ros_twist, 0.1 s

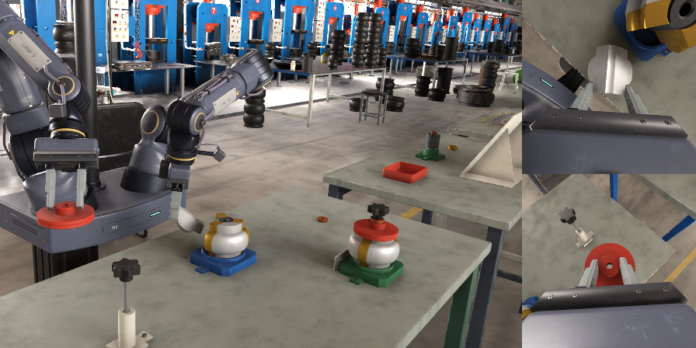R 387 -351 206, 48 -41 -78, -65 -76 0, 39. L 354 -40 104, -12 -2 -99, 68 -73 -7, 58. Base. Camera 1200 -877 554, -56 78 -29, 80 60 6

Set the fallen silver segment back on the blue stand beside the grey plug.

right_twist: {linear: {x: 0.000, y: 0.000, z: 0.000}, angular: {x: 0.00, y: 0.00, z: 0.00}}
right_gripper: {position: 0.028}
left_twist: {linear: {x: -0.001, y: 0.101, z: 0.009}, angular: {x: -0.83, y: 0.59, z: 0.66}}
left_gripper: {position: 0.047}
cmd_vel: {linear: {x: 0.000, y: 0.000}, angular: {z: 0.00}}
